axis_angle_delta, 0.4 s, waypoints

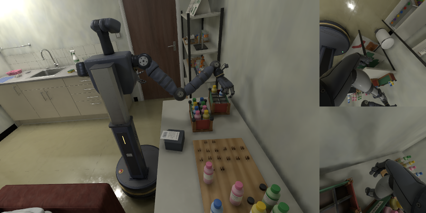R -6 -777 994, 0 0 -100, -82 -58 0, 40, tips 15 20 124, 24 74 125, 6 74 125, -10 40 66, -22 39 59. L 575 -93 972, -28 -96 7, 9 5 99, 96, tips 15 12 123, 21 -106 124, 4 -106 125, -13 -107 122, -28 -104 102. Base. Camera -978 -421 1572, 83 11 -54, 5 -99 -13

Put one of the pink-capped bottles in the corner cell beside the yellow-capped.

right position: -14.4 5.0 -0.3; rotation: -0.01 0.01 -1.00 3.6; gripper: 4.0; thumb: 0.0 0.0 0.0; index: 0.0 0.0 0.0; middle: 0.0 0.0 0.0; ring: 0.0 0.0 0.0; little: 0.0 0.0 0.0
left position: 0.0 0.0 0.0
